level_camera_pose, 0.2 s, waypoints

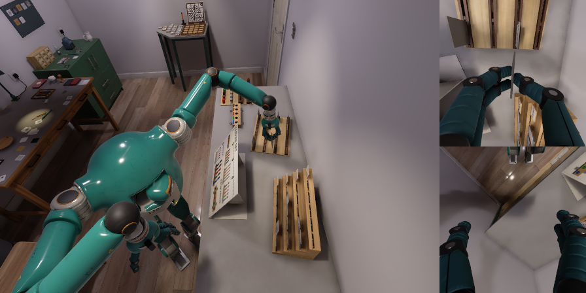R -253 675 187, 0 100 0, 68 0 73, 126, tips 0 -75 146, 12 74 147, -12 74 147. L 213 873 800, 15 99 -4, 96 -16 -23, 0, tips 0 7 145, 12 -7 146, -12 -7 146. Base. Camera 1041, -6 76 65, 100 8 0
R437669297500600500568500573126t500500500i500500500m500500500 L553718450515599496596484477000t500500500i500500500m500500500 B500500500

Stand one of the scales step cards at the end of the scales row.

L556712425513599496596487476000t500473482i500522488m500521489
